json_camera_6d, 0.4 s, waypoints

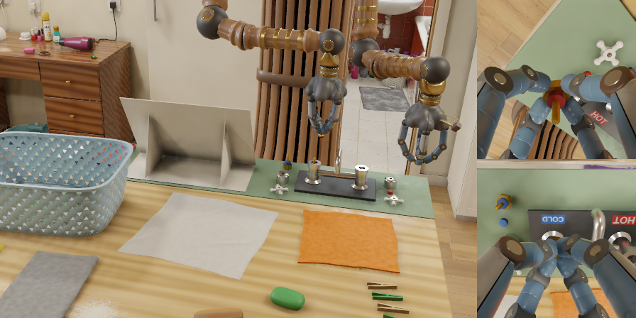R 272 -102 1863, -4 89 45, 55 39 -74, 1, tips 0 -9 178, 10 0 180, 0 11 179, -10 0 180. L 561 -5 1776, -2 90 44, -24 43 -87, 22, tips 0 20 178, 22 0 178, 0 -21 179, -22 0 178. Base. Camera 899, 2 -90 -44
{"right": {"position": [0.272, -0.102, 1.863], "rotation": [0.836, -0.215, 0.504, 0.547, 0.394, -0.739], "gripper": 0.001, "thumb": [0.000, -0.009, 0.178], "index": [0.010, 0.000, 0.180], "middle": [0.000, 0.011, 0.179], "ring": [-0.010, 0.000, 0.180]}, "left": {"position": [0.561, -0.005, 1.776], "rotation": [0.971, 0.126, -0.203, -0.238, 0.426, -0.873], "gripper": 0.022, "thumb": [0.000, 0.020, 0.178], "index": [0.022, 0.000, 0.178], "middle": [0.000, -0.021, 0.179], "ring": [-0.022, 0.000, 0.178]}, "base": [0.000, 0.000, 0.000]}

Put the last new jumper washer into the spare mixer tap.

{"right": {"position": [0.378, -0.045, 1.817], "rotation": [0.836, -0.224, 0.501, 0.548, 0.378, -0.746], "gripper": 0.000, "thumb": [0.000, 0.006, 0.169], "index": [-0.019, 0.004, 0.160], "middle": [0.000, -0.017, 0.160], "ring": [0.019, 0.003, 0.161]}, "left": {"position": [0.561, -0.006, 1.776], "rotation": [0.971, 0.126, -0.203, -0.238, 0.426, -0.873], "gripper": 0.007, "thumb": [0.000, 0.004, 0.169], "index": [-0.001, 0.000, 0.165], "middle": [-0.006, 0.005, 0.163], "ring": [0.004, -0.005, 0.162]}, "base": [0.000, 0.000, 0.000]}
